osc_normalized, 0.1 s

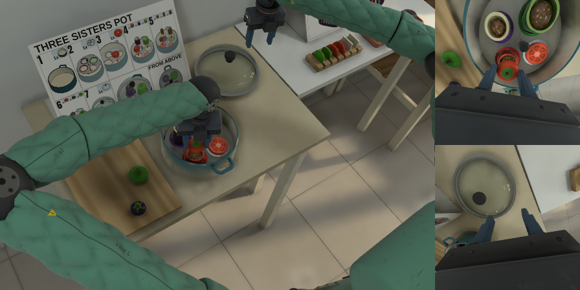R 894 -56 962, 0 0 -100, 2 -100 0, 58. L 611 214 902, 0 0 -100, -17 -99 0, 45. Base. Camera -20 449 1917, 50 -24 -83, -28 -95 10

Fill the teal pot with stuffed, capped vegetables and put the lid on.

[0.000, 0.000, 0.000, 0.000, 0.000, 0.000, -0.06, 0.001, -0.003, 0.000, 0.000, 0.000, 0.000, 0.21, 0.000, 0.000, 0.000]
